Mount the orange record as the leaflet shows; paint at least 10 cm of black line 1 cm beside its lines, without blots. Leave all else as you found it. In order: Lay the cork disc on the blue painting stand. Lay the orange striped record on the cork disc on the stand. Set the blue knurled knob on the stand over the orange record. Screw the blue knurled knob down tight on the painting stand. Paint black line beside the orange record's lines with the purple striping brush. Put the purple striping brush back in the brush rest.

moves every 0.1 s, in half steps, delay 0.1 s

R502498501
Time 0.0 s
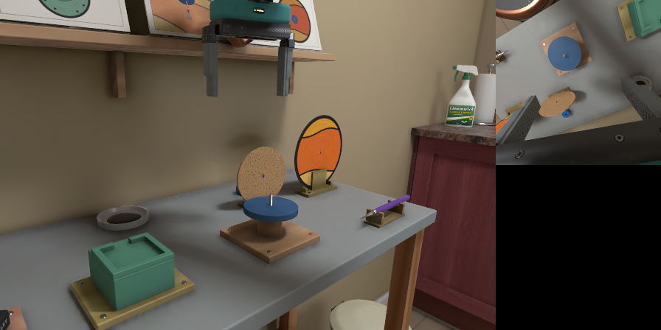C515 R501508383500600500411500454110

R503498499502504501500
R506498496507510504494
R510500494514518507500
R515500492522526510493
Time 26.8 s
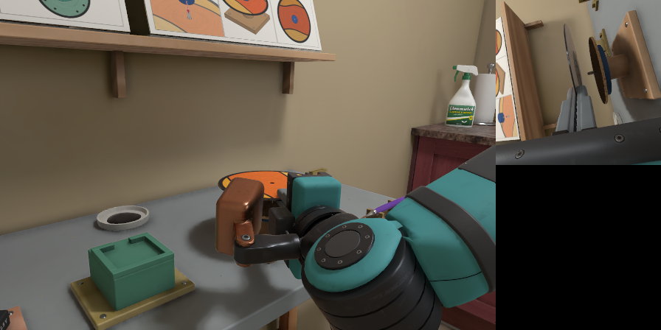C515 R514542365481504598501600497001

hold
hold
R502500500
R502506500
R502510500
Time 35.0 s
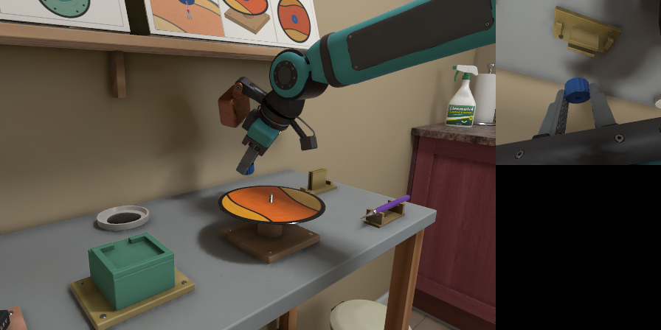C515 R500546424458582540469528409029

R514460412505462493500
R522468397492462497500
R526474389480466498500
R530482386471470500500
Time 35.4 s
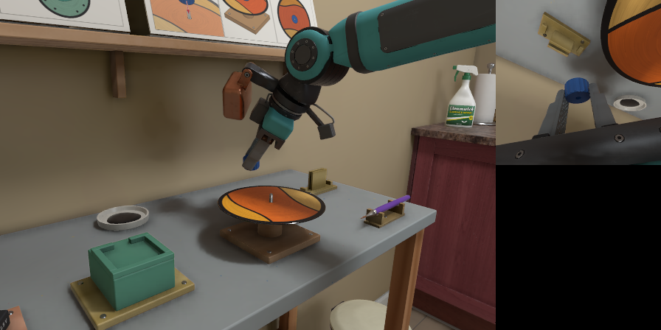C515 R503540407453584528491527404029

R531488389466474501500
R530492389464476500500
R529494395464480501500
R521504422472484501500
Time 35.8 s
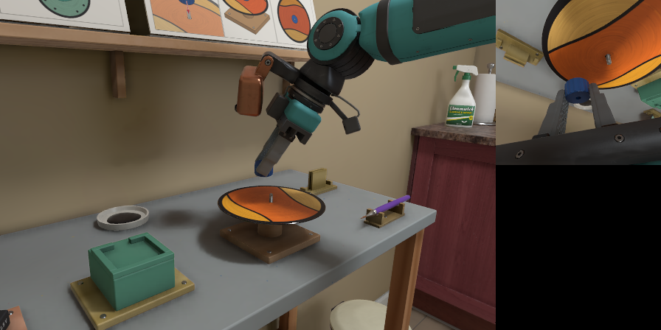C515 R508539387450587504506508400029

R514514455482492501500
R507516482
hold
hold
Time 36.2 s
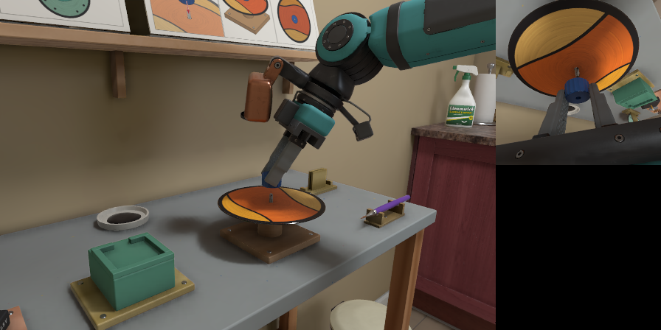C515 R510541382450586495510500400029

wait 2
R500500498
R500504498
R500510496
R502512496500498500500
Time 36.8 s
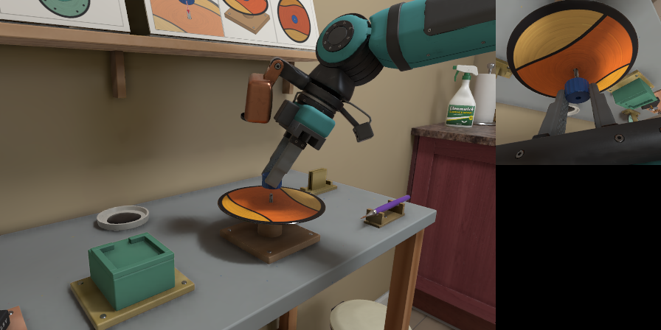C515 R510542381450586495510500400029

R502512496
R502510498
R502510498
R502510498
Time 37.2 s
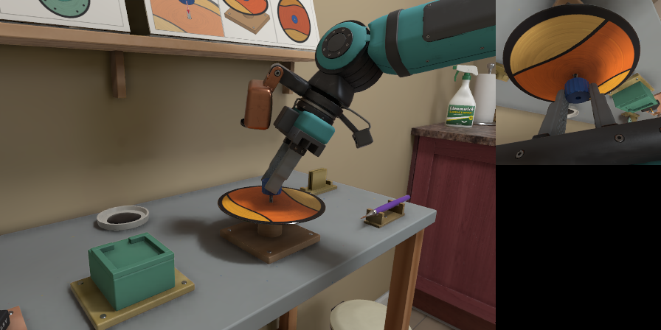C515 R510544381450586495510500401029

R502510498
R500510500
R500512500
R502512498
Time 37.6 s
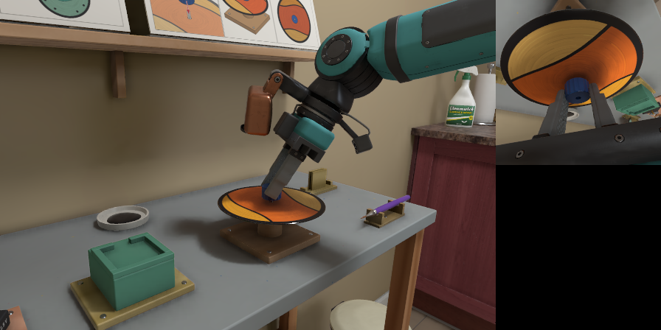C515 R509546381450586495510500401029

R502508498
R502498498
hold
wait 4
R502498498500500500512
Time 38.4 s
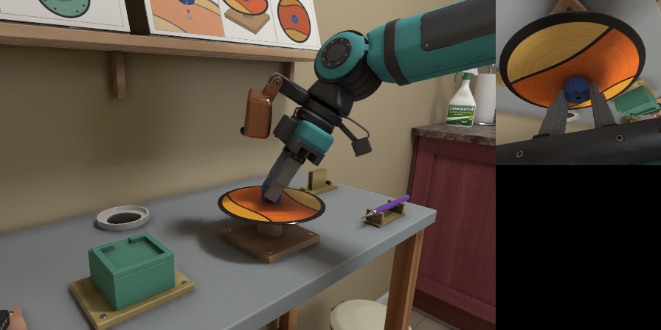C515 R510547381450586495510500401029

hold
hold
hold
R502498500500500496500
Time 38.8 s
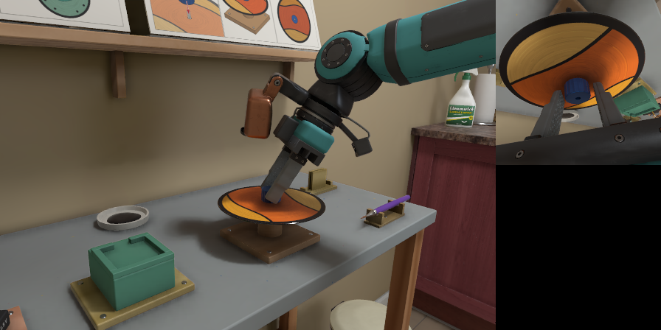C515 R510547381450586495510500401041

R502500500502500486500
R502502500504500476500
R504502498504500468500
R504502498504500466500
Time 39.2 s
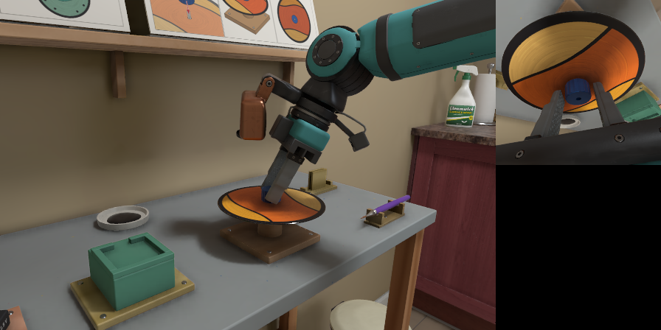C515 R510547381461592496510500401041

R506502500504502464500
R506500498503500464500
R506500498503500462500
R504500498504500464500
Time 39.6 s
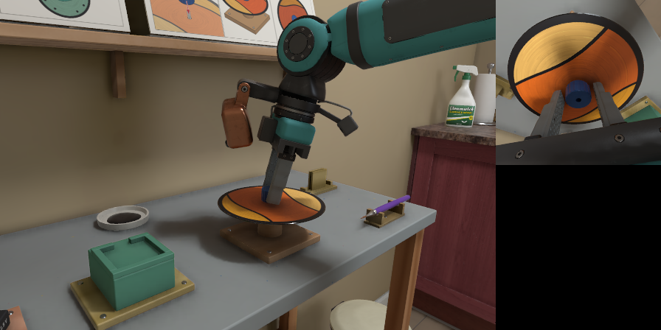C515 R511548381482598498510500401041

R504500500504500466500
R504500498502500472500
R504498498
hold
